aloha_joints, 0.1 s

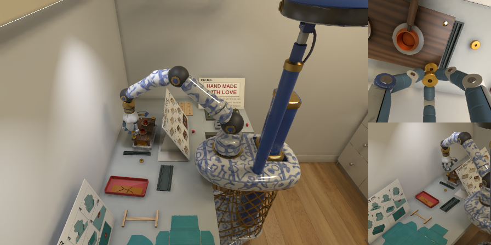R joints 18 47 0 77 0 56 -89, 592 -168 134, 0 1 -100, 31 95 0, 20, tips 0 -17 146, 16 9 146, -16 9 146. Torso joints 577. Base. Camera 308 827 993, -1 -78 -62, -100 1 1
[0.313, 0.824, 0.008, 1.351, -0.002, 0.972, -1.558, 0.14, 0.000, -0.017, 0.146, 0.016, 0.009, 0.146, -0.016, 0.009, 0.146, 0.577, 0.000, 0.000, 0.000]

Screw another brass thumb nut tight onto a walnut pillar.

[0.430, 0.871, 0.063, 1.262, -0.054, 1.017, -1.840, 0.03, 0.000, -0.011, 0.143, 0.007, 0.004, 0.141, -0.007, 0.004, 0.142, 0.577, 0.000, 0.000, 0.000]
